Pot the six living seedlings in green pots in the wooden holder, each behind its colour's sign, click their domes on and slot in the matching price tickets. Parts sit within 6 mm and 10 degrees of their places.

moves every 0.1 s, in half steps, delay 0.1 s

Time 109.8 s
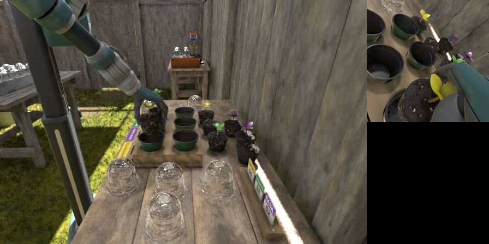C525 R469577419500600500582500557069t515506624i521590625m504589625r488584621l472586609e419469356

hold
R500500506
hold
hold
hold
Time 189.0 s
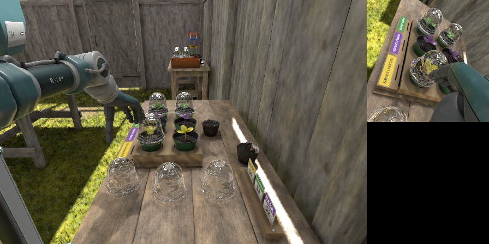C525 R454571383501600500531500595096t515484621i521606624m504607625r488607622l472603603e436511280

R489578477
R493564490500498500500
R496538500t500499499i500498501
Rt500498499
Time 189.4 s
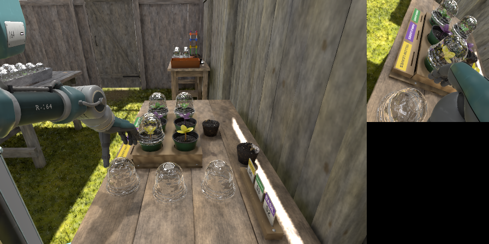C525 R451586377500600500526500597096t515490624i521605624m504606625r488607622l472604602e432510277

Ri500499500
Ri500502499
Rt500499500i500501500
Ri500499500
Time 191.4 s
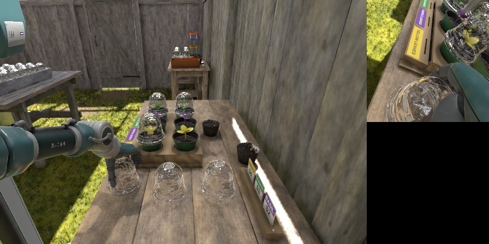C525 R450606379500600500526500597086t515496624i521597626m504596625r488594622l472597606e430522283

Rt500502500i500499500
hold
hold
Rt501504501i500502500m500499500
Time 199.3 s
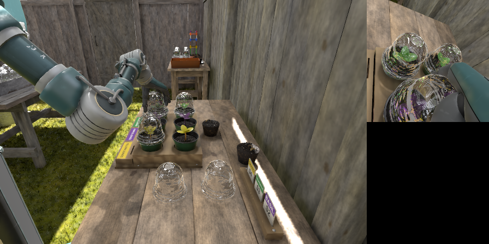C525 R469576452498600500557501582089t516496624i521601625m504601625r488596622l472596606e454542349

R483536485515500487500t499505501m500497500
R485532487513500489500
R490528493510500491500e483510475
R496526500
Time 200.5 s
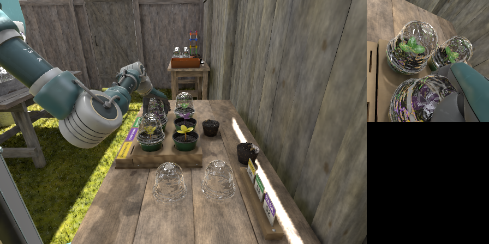C525 R469586452499600499557502582091t515494623i521600626m504600624r488596622l472596606e451544349

R498540496496502502500
R498548498
R500554498
R502556498
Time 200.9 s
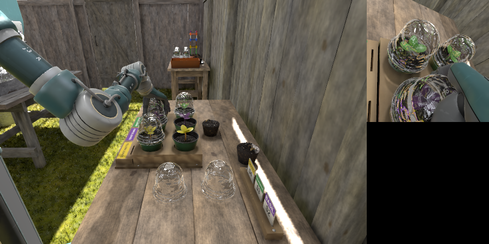C525 R468587452498600498557503582092t515494623i521601625m504601624r488596622l472596606e451544350

R502556498
hold
hold
R504528498t500509502
R502500498
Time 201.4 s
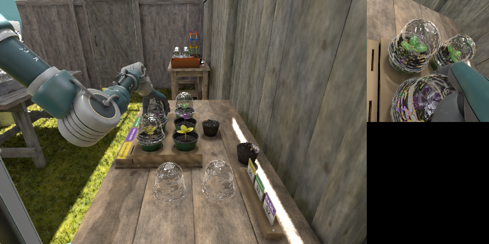C525 R468587452498600498557502582092t515494623i521602625m504601624r488596622l472596606e451544351

R502482500
R498468498498500500500
R496470498t500507501i500497501m500495501
hold
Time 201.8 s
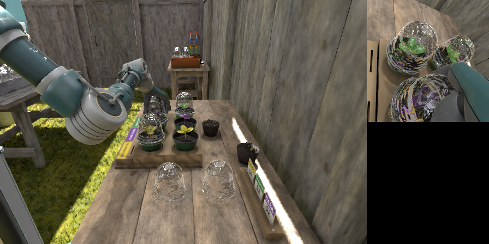C525 R469585452497600496557505582091t515496624i521602625m504602625r488596622l472596606e452543351

R496496498
hold
hold
hold
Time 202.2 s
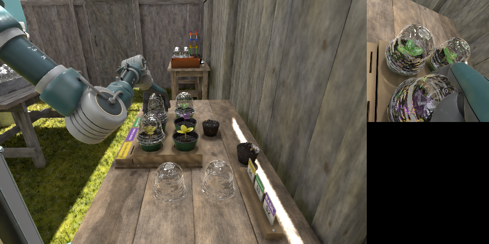C525 R469582452497600496557505582091t515496624i521602625m504602625r488596622l472596606e453543350

R500502506490500503500
R507504512480500507500
R509506518475500511500t500506501i500497501m500496500
R509508516477500513500t500505501
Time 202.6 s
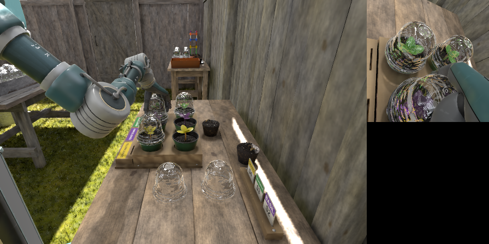C525 R470583452494599488557514581091t515496624i521602625m504602625r488596622l472596606e454541354

R503512510484500509500i500497501
R500516502
R492514492500500500500
R487508485504500498500
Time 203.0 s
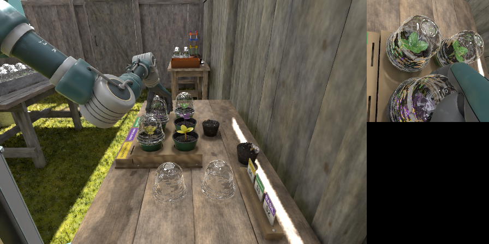C525 R470585454489597479556524579092t515495624i521603625m504601625r488596622l472596606e455539361

R487506485510500493500e498508466
R491508488515500489500
R492512492519500487500
R492514492517500487500
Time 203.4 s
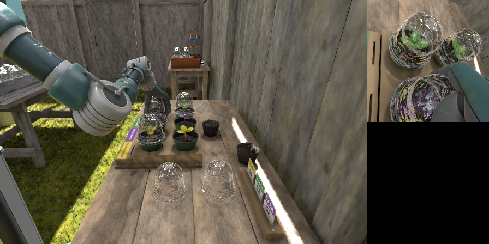C525 R469587451494599486557515581092t515495624i521603625m504601625r488596622l472596606e454541356

R494510496512498491500
R496504498
hold
Rm500497500
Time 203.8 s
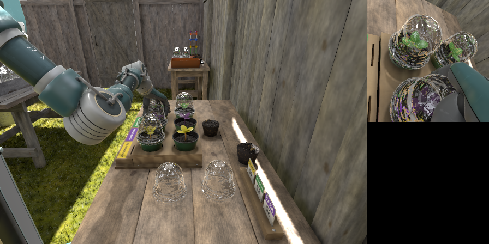C525 R468588451498600493557506582092t515495624i521603625m504601625r488596622l472596606e452543350

hold
R498512500t499506501
R498526500
R498536500
R498542498
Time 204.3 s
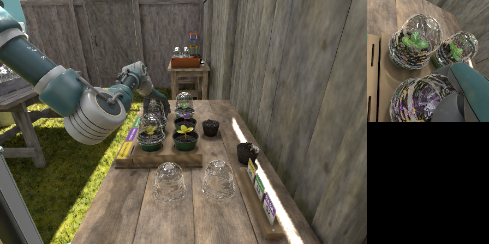C525 R469588451498600494557506582092t514494623i521603625m504600625r488596622l472596606e452543351

R498546496
R498544494498502498500
hold
hold
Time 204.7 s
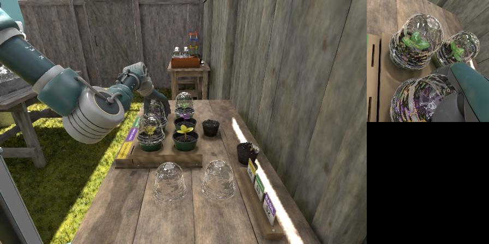C525 R469589451498600493557507582093t513494623i521603625m504600625r488596622l472596606e452543352

hold
R498520494t502508502
R498500494t502509502m500497501
R498482496
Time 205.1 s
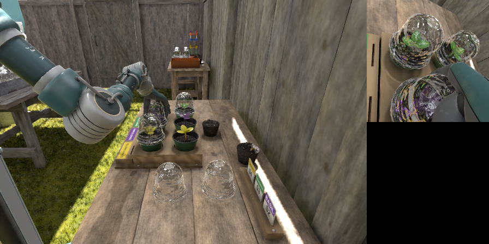C525 R468588451498600492557508582093t513494623i521604625m504601625r488596622l472596606e452543352

R498466496
R496466498t500508501
hold
hold
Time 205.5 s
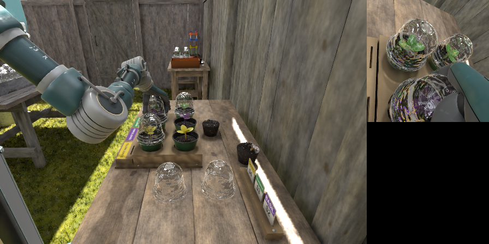C525 R469584451498600493557507582092t514495624i521603625m504601625r488596622l472596606e453543351

hold
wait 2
R496510502t499507501
R496522502t499506501i500497501m500497500
R498526500t500502500i500499500m500499500
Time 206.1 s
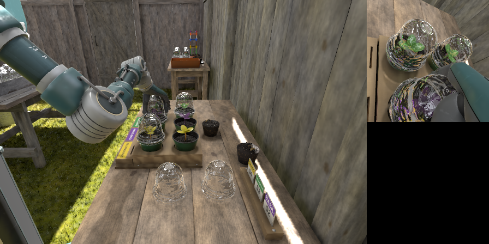C525 R469584451498600493557507582092t514495624i521603625m504601625r488596622l472596606e452543351

R498516500t501500500i500501500m500501500r500501500
Rt500499500m500502500r500502500l500501499
Rt500498500i500501500m500502500r500503500l500502499
Rt500497500i500501500m500503500r500503500l500503499
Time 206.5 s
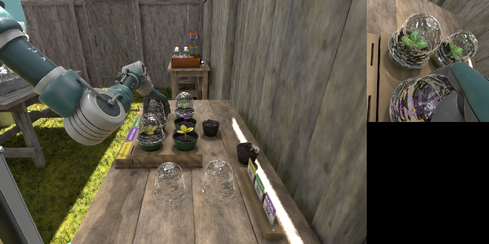C525 R469588451498600493557507582096t515494623i521606624m504602625r488597622l472596606e451544350

Rt500494499i500506497m500506499r500507500l500506497
Rt500488496i500510494m500510496r500513497l501506496
Rt501484492i499515489m500512493r500513495l501510493
Rt505481487i499520482m500515490r500513493l500514490
Rt498486490i500514486m500514491r500514491l498517486
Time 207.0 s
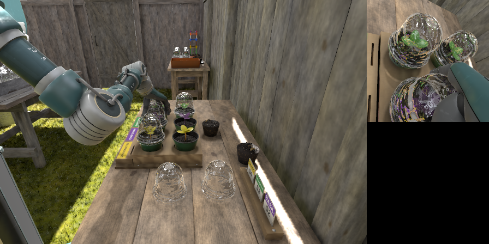C525 R469588451498600493557507582096t515480619i521616620m504613621r488610619l473603603e451544351

Rt499494495i500505495m500507495r500511492
Rt498498498i500498503r500507495
Ri500496505l499505495
Rt500501501l499503497
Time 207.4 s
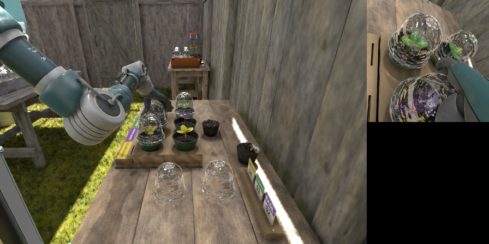C525 R469588451498600493557507582096t515468610i521627608m504625613r487624610l472617592e451544351

Rl499503497
R498482500
R498448500e520482503
R498414500e530472504
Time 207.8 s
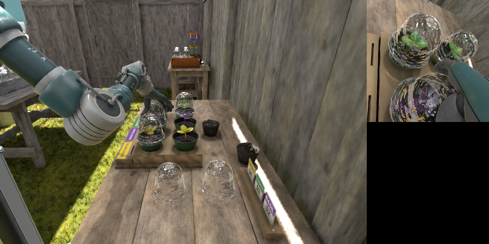C525 R468587450498600493557507582096t515469611i521625612m504625613r487625609l471620589e452543350

R500394494
R504402472500498500500t500506504i500493505m500495504r500495504l501495505
R512426435t500510507i500488509m500489508r500489508l501489510
R521460407502500500500t500511507i500487509m500488509r500488508l501489510
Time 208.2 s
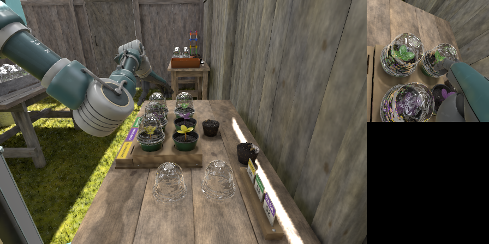C525 R469571450499600493557506582096t515469612i521624612m504624613r487625609l471621589e458538350

R524488391i500487507m500488507r500488508l500489508
R524510389502500500500t500504502m500495503r500495503l500495503
R524522391502500498500t500503501m500495502r500495503l500498502
R524528395502500498500t500506503m500497502e471472379
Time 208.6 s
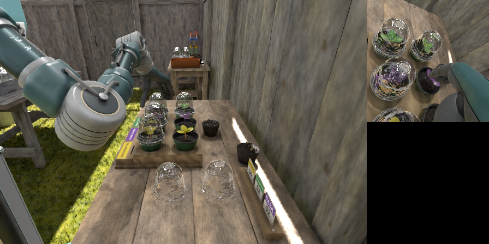C525 R474564428499600495557505582096t515481620i521607623m504609624r488610620l472604603e457535330

R526532394502500500500t501500500e468464384
R526536394502500500500t500501500i500498502m500498501e464458390
R524538395502500500500t500503502i500500501m500499500
R522538397502500500500t500504501i500501499m500499500
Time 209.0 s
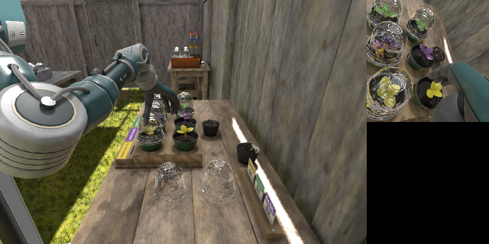C525 R479570409499600497557503582096t515484621i521606624m504607625r488608621l472605602e451529306

R524538397502500500500t500500501i500501500m500501500
R525540399502500498500t500501500m500501500
R525542403502502498500t500503501i500498501m500499500
R519542417t500501501i500499500m500499500
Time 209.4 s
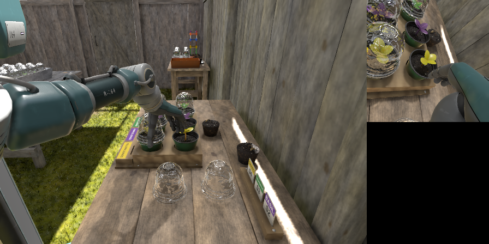C525 R485579385500600498557502582096t515486622i521607624m504606625r488607621l472605602e443518289

R515544439502500500500t500503501i500499500
R508536466
Rt500499500i500501500m500501500
hold
